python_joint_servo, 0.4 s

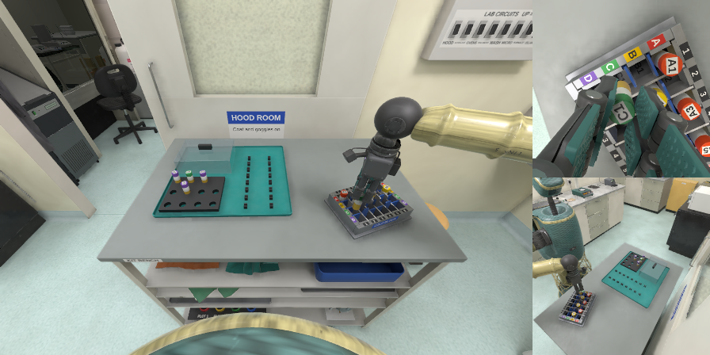R joints 114 54 76 125 104 87 -7, 590 -184 129, 1 0 -100, 97 -25 1, 19. Torso joints 558. Head 11 42. Camera 133 15 553, 73 14 -66, 19 -98 0
arm.servo_j([1.993, 0.937, 1.332, 2.174, 1.823, 1.512, -0.115])
arm.gripper.move(0.019)
torso.move(0.558)
head.move(0.187, 0.726)

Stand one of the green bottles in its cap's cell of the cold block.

arm.servo_j([1.961, 0.940, 1.300, 2.190, 1.773, 1.471, -0.107])
arm.gripper.move(0.017)
head.move(0.188, 0.726)
